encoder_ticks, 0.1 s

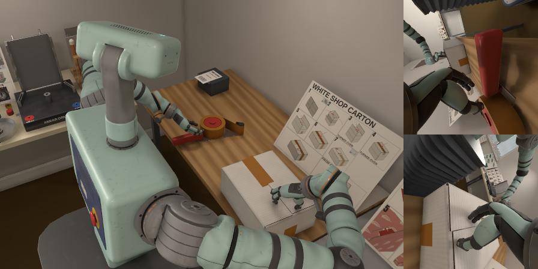R joints 65 52 -66 92 -86 73 68, 458 -105 127, 19 17 -97, -59 80 2, 49, tips 12 10 104, 18 71 105, 3 72 105. L joints 24 87 -63 91 6 42 -33, 438 415 68, 83 -10 -54, 11 99 0, 38, tips 13 -14 104, 18 -65 106, 3 -65 105. Torso joints 274. Base. Camera -122 -609 997, 38 67 -64, 87 -49 0
2785,2641,1296,3092,1065,2884,2818,49,12,10,104,18,71,105,3,72,105,2320,3042,1331,3080,2120,2525,1674,38,13,-14,104,18,-65,106,3,-65,105,274,0,0,2048

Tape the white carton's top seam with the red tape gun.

2783,2637,1296,3083,1068,2885,2810,53,13,7,105,18,72,105,3,72,105,2311,2985,1326,3021,2103,2538,1653,21,13,-23,103,18,-59,105,3,-61,104,273,0,0,2048
